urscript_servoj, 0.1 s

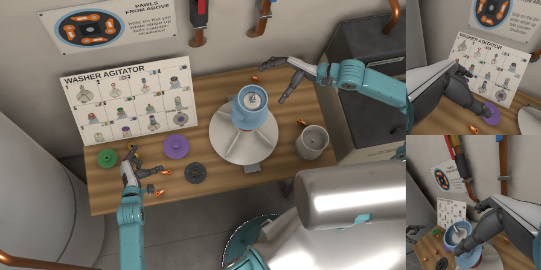R joints 33 57 -24 127 63 -48 73, 481 -151 361, 7 83 -56, 100 -8 1, 96, tips 15 -12 123, 21 106 124, 4 106 126. L joints 15 58 -27 103 61 -19 59, 524 269 190, 28 -77 -57, -94 -33 0, 64, tips 15 7 124, 15 -100 125, 6 -44 74. Torso joints 312. Base. Camera 109 316 1541, 27 -17 -95, -52 -86 0
servoj([0.5750, 0.9903, -0.4271, 2.2165, 1.0968, -0.8364, 1.2799]) # right
rq_move(0) # right
set_thumb([0.015, -0.012, 0.123]) # right
set_index([0.021, 0.106, 0.124]) # right
set_middle([0.004, 0.106, 0.126]) # right
servoj([0.2565, 1.0052, -0.4714, 1.7920, 1.0724, -0.3384, 1.0374]) # left
rq_move(85) # left
set_thumb([0.015, 0.007, 0.124]) # left
set_index([0.015, -0.100, 0.125]) # left
set_middle([0.006, -0.044, 0.074]) # left
set_torso([0.312])
set_base([0.000, 0.000, 0.0000])

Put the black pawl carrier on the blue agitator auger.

servoj([0.5751, 0.9997, -0.4189, 2.2101, 1.1073, -0.8343, 1.2779]) # right
set_thumb([0.016, -0.013, 0.123]) # right
set_middle([0.004, 0.106, 0.125]) # right
servoj([0.2835, 1.0291, -0.5047, 1.7933, 1.1223, -0.3363, 0.9967]) # left
rq_move(89) # left
set_thumb([0.015, 0.004, 0.124]) # left
set_index([0.015, -0.099, 0.125]) # left
